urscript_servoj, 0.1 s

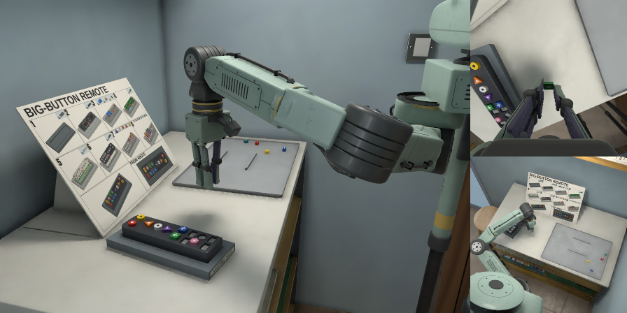R joints -70 104 74 104 -108 -101 -8, 674 121 95, 0 -1 -100, -51 -86 1, 18. Torso joints 597. Camera 444 846 419, 22 -92 -34, -97 -23 0
servoj([-1.2155, 1.8077, 1.2953, 1.8233, -1.8826, -1.7675, -0.1320])
rq_move(217)
set_torso([0.597])

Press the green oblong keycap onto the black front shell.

servoj([-1.2950, 1.7980, 1.3048, 1.7675, -1.8535, -1.7840, -0.0970])
rq_move(233)
